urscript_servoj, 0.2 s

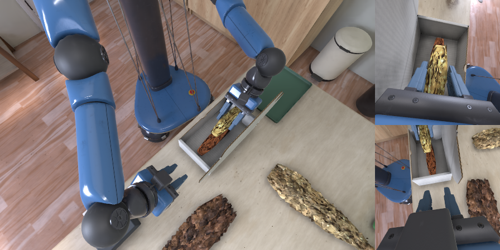R joints 18 44 45 37 -107 -114, 615 -255 912, -13 64 -75, 98 20 0, 30. L joints -14 15 81 33 -81 114, 544 -19 844, 12 -58 -81, -98 -20 0, 43. Torso joints 702. Base. Camera 700 -264 1440, -33 19 -92, 54 84 -2
servoj([0.3131, 0.7597, 0.7798, 0.6419, -1.8736, -1.9956]) # right
rq_move(175) # right
servoj([-0.2381, 0.2674, 1.4191, 0.5680, -1.4175, 1.9952]) # left
rq_move(139) # left
set_torso([0.702])
set_base([0.000, 0.000, 0.0000])

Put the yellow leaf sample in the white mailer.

servoj([-0.3217, 0.3276, 1.3326, 0.5509, -1.3480, 2.0520]) # left
rq_move(146) # left
